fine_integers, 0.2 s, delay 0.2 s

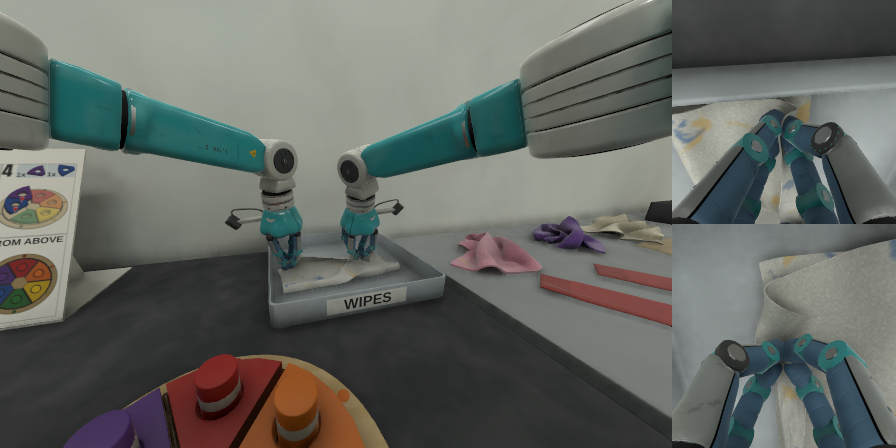R 667 -95 33, 32 -6 -94, -76 58 -30, 2, tips 0 -6 123, 6 0 122, 0 9 122, -11 0 122. L 623 68 36, 16 -5 -99, 54 84 5, 0, tips 0 4 124, 8 0 128, 0 -9 126, -6 0 128. Base. Camera 171 -6 242, 96 -6 -27, -7 -100 0
66734,-9477,3298,-13023,25469,-2937,234,0,-648,12260,644,0,12177,0,925,12152,-1122,0,12244,62274,6830,3587,8502,28441,-15,0,0,417,12393,789,0,12829,0,-907,12590,-615,0,12771,0,0,0

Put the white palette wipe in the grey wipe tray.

66731,-9489,3308,-13028,25466,-2941,3667,0,-2467,12278,2533,0,12305,0,2506,12292,-2454,0,12301,62267,6802,3605,8501,28444,-21,2761,0,2068,12317,2040,0,12168,0,-1912,12297,-2079,0,12157,0,0,0
